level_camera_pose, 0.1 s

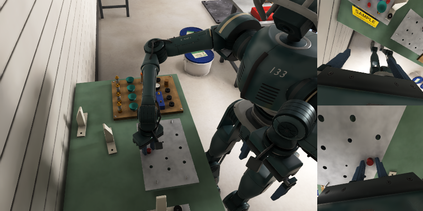R -28 814 549, 0 100 0, -77 0 -64, 30. L 260 549 299, 0 100 0, -41 0 91, 110. Base. Camera 902, 1 72 70, 100 -2 0
R493703387500600500423500436030 L565637325500600500459500591110 B500500500

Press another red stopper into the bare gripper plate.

R493697392500600500423500437030
